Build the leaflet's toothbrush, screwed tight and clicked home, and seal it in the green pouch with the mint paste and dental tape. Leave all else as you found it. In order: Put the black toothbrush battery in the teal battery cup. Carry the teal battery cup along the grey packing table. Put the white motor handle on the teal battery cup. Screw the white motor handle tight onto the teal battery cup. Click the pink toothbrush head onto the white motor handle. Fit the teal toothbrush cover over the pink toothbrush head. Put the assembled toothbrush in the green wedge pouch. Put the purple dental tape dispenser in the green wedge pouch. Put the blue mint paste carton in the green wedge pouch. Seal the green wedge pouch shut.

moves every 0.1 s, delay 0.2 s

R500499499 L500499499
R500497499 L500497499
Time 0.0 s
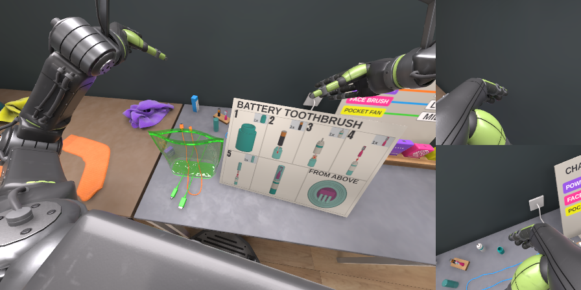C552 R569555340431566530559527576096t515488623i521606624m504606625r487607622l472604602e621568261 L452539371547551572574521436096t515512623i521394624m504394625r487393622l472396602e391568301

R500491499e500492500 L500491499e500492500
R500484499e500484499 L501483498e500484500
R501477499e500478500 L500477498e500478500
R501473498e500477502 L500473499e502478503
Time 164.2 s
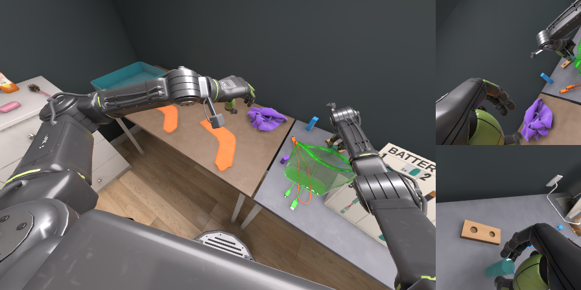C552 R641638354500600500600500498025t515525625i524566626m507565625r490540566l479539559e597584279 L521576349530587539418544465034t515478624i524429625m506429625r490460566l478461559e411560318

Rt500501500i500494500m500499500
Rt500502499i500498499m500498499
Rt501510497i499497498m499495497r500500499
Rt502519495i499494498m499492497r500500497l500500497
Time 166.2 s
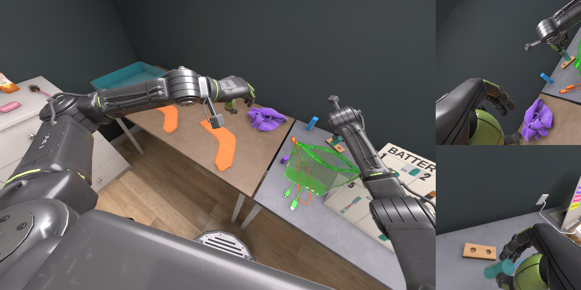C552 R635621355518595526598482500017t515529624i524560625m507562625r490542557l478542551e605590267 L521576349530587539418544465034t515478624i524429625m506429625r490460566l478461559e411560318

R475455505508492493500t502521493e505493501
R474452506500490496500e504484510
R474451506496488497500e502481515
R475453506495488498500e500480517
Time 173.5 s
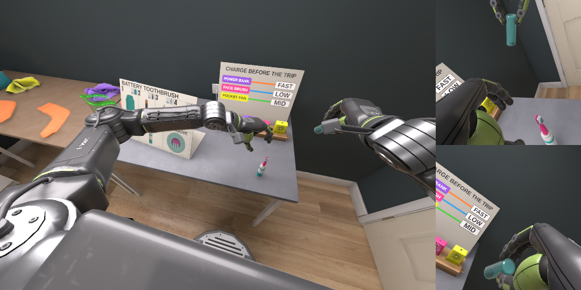C552 R584575328513589544526455585016t514530624i523560625m505562625r490543556l478542551e625578246 L540605333535593493413529460055t515488624i524418625m506418625r490460566l478461559e425572323

R454523501482499505500e478491541 L504527511473509499500
R460528506483499503500e481485534 L505525508474509500500
R471524507487500501500e486486525 L504520506478508499500
R481515505491500501500e491489516 L503516504482506499500
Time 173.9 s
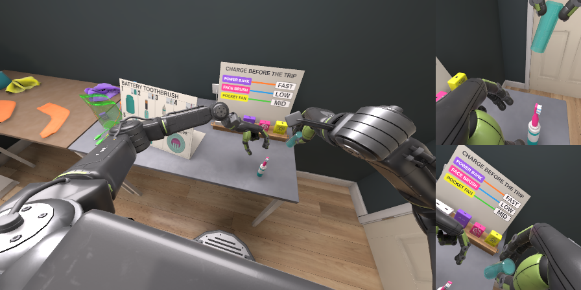C552 R560584324501598518527482595016t514530624i523560625m505562625r490543556l478542551e615577265 L542621337530579447408511463055t515488624i524418625m506418625r490460566l478461559e438583321

R486510503494500501500e493491511 L502514503485506500500
R489508502496500500500e495493508 L503515500488505500500
R494504501e498496504 L504517493493503500500
R498500500 L504516489497501500500
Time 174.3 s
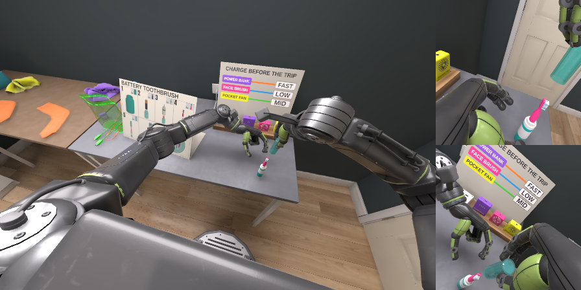C552 R550593326500600502527498596016t514530624i523560625m505562625r490543556l478542551e610571273 L544628339523559423404502472055t515488624i524418625m506418625r490460566l478461559e456588319

R499499499500500500500 L501509493
hold
hold
hold
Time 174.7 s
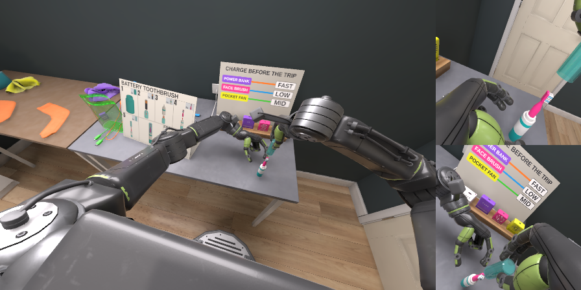C552 R549594326500600501527499596016t514530624i523560625m505562625r490543556l478542551e609570275 L545634336521553418403500475055t515488624i524418625m506418625r490460566l478461559e463590317

R500499499
hold
R500499499 L500498498
R500499499
hold
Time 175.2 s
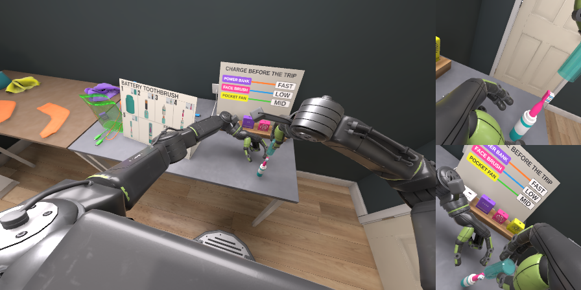C552 R549594326500600500527500596016t514530624i523560625m505562625r490543556l478542551e609570275 L545634336522553418403500475055t515488624i524418625m506418625r490460566l478461559e463590317

hold
R499504499 L502503492t500495500i500504500m500503500
R500509499 L505507486t500493500i500505500m500504500
R500510499 L505509484t500494500i500505500m500504500
R499509500 L504509484t500496500i500505500m500504500
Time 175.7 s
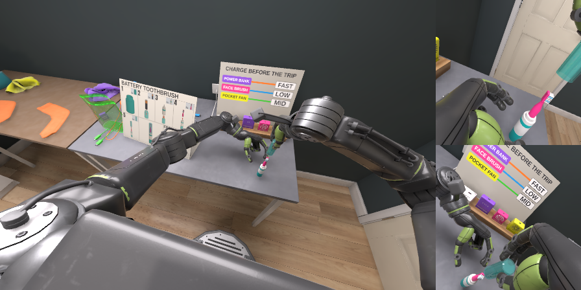C552 R549595326500600500527500596016t514530624i523560625m505562625r490543556l478542551e609571274 L546635335521553418403500475054t515488624i524419625m506419625r490460566l478461559e463590317

R499505500 L503508485t500497500i500505500m500504500
L502507487t500497500i500505500m501504500
R499499499 L501503492t500497500i500505500m501504500
Lt500496500i500505500m500504500
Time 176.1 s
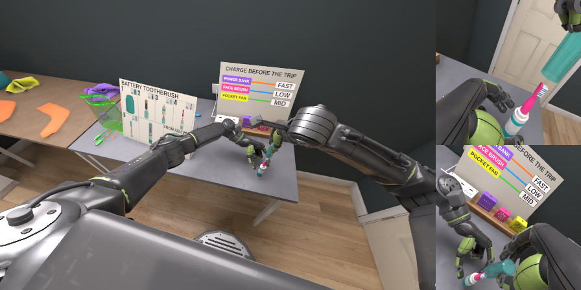C552 R549599326500600500527500596016t514530624i523560625m505562625r490543556l478542551e610573273 L548639329521553418403500475041t515481624i524425625m506424625r490460566l478461559e461594315

Li500505500m500504500
Lt500496500i500505500m500504500
Lt500496500i500505500m500504500
Lt500496500i500505500m500504500
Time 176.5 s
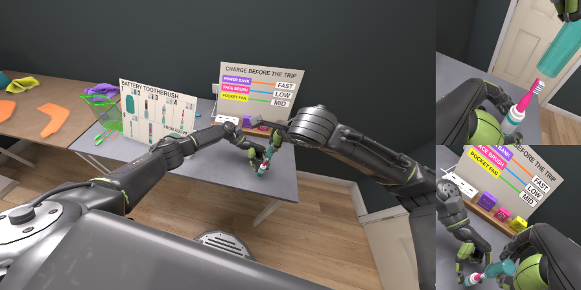C552 R549599326500600500527499596016t514530624i523560625m505562625r490543556l478542551e610573273 L549640327522553418403500475033t515478624i524431625m506429625r490460566l478461559e460595314

L499499499500501500500t500496500i500505500m500504500
Lt499496500i500505500m500504500
L499499499500500500500t499501500i500501500m500504501
Lm500504501
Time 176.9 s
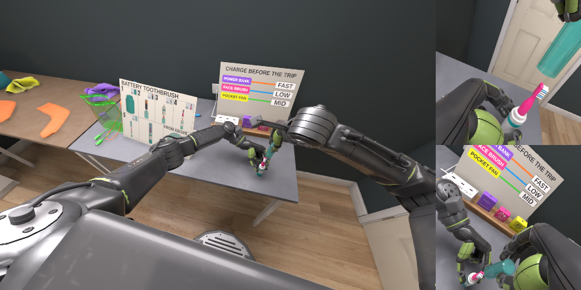C552 R549599326500600500527499596016t514530624i523560625m505562625r490543556l478542551e610573273 L549640327521553418403500475023t516473624i524437626m506434625r490460566l478461559e460595314

Lt500498499i500502499m499500500
Lt501489497i499506498m500502498r500500499
R498499499 Lt502481495i499510497m500505496r500500497l501500498
Lt502476493i498512496m500509496
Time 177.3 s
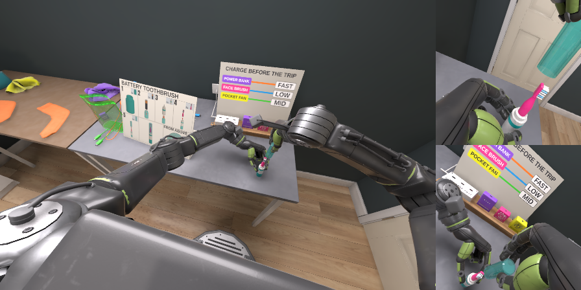C552 R549599326500600500527499596016t514530624i523560625m505562625r490543556l478542551e610573273 L549640327521553418403500475022t515475624i524438626m506437626r490460566l478461559e460595314

Lt502478493i498513496r500500497l501499497
Lt502479494r500500497
Lr500500497l501500498
R497501500499500499500 Lr500500497l500500498
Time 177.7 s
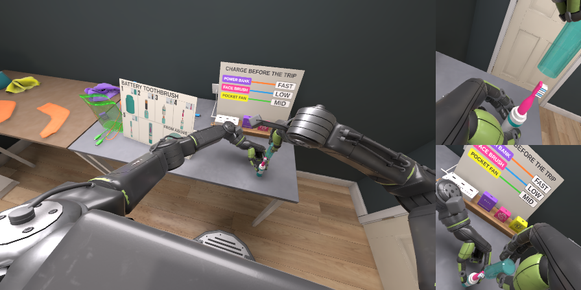C552 R549599326500600500527499596016t514530624i523560625m505562625r490543556l478542551e609573273 L549640327521553418403500475018t515471624i524438626m506438624r490460563l479460557e460595314

R491505501497500497500
R490506500497500497500 L499499499r500499497l500500498
R494502500499500498500
Lr500499498l500499498
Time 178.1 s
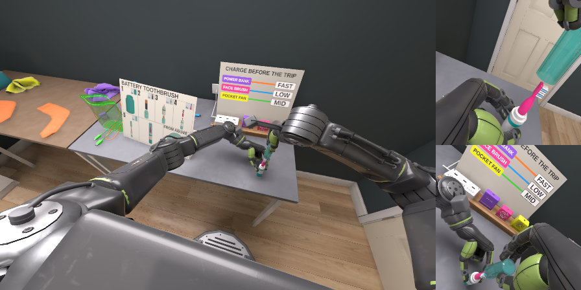C552 R547601327503600498527502596016t514530624i523560625m505562625r490543556l478542551e607573275 L549640327521553418403500475018t515471624i525438626m506438624r490460560l479460554e460595314

hold
Lr499499498
R499500499
R499501499 Lt503479493r500499499l500499499
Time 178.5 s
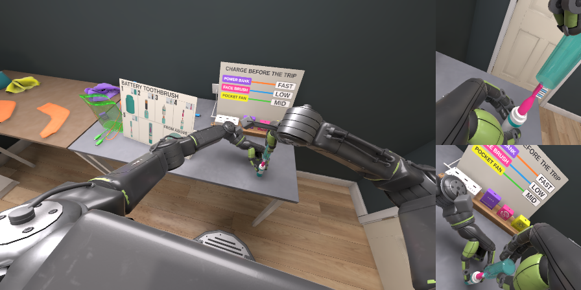C552 R546601327504600497527502596016t514530624i523560625m505562625r490543556l478542551e606573277 L549640327521553418403500475018t515471624i525438626m506438624r490459557l478459552e460595314

R499503499
R499505499 Lr500498499
R499508499
R500511499
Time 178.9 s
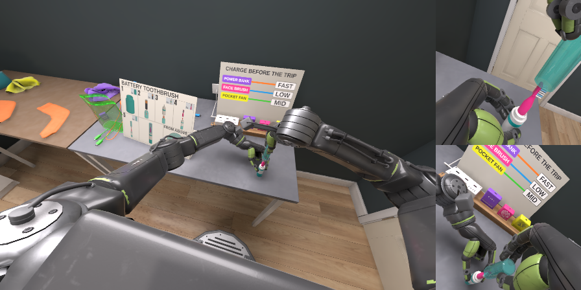C552 R546602327504600497527502596016t514530624i523560625m505562625r490543556l478542551e606574276 L549640327521553418403500475018t515471624i525438626m506438624r490458556l478458551e461595314

R501515499
R501517499
R501518499m501488495
R501518499
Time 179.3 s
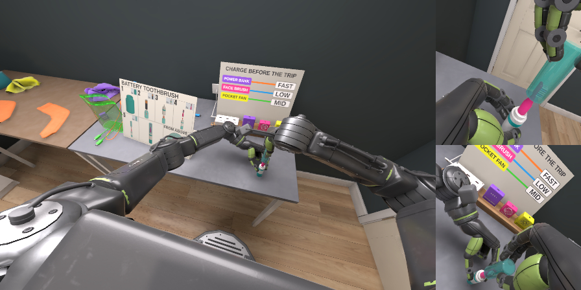C552 R547608327504600497527502596016t514530624i523560625m505562625r490543556l478542551e606577275 L549640327521553418403500475018t515471624i525438626m506438624r490457556l478458551e461595314

R500514499
R499507499
hold
hold
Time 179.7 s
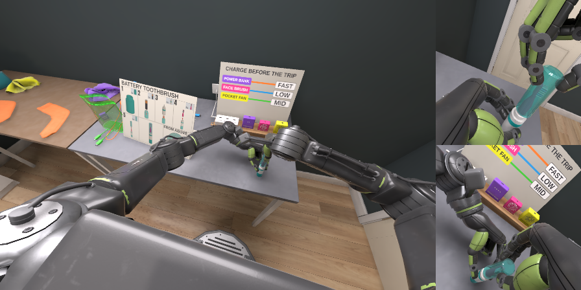C552 R547616327504600497527502596017t514529624i523560625m507562625r490543556l478542551e607581272 L549640327521553418403500475018t515471624i525438626m506438624r490457556l478458551e460595314

hold
R500500499
R501501499 Li497514495
R500504499
R500506499
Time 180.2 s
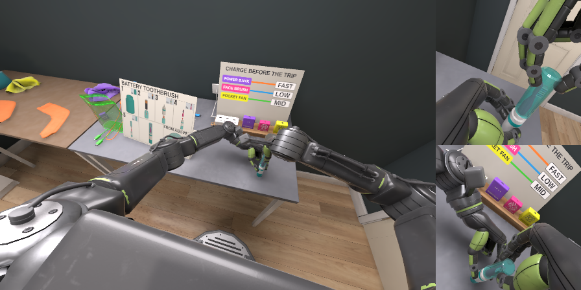C552 R547616327504600497527502596017t514529624i523560625m507562625r490543556l478542551e607581272 L549640327521553418403500475018t515471624i525438626m506438624r490457556l478458551e461595314

R500506499
R500506499
R500506499e501500499
R500507499
